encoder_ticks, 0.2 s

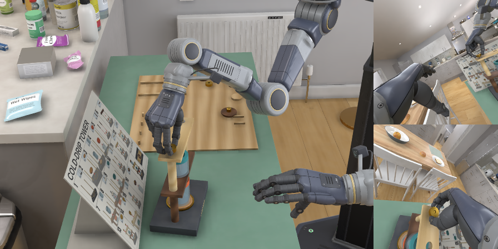R joints 11 61 24 70 -1 -94 -31, 632 -380 275, 3 2 -100, 100 2 3, 22, tips 14 28 124, 24 65 125, 6 65 125, -10 43 56, -22 42 51. L joints 5 63 -36 39 106 -47 -67, 712 -67 289, 26 -68 -69, -43 56 -71, 96, tips 15 12 123, 21 -106 124, 4 -106 125, -13 -107 122, -28 -104 102. Torso joints 621. Base. Camera 1501 203 1013, -72 -44 -54, -50 86 -3
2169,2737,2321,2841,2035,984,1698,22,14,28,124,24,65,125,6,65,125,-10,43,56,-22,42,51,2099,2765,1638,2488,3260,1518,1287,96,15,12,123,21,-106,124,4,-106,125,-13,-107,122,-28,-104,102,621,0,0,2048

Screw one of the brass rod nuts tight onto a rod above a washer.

2097,2709,2288,2891,1825,1026,2022,7,16,46,119,22,57,122,6,55,121,-10,42,56,-21,41,51,2100,2765,1639,2489,3260,1518,1287,96,15,12,123,21,-106,124,4,-106,125,-13,-107,122,-28,-104,102,621,0,0,2048
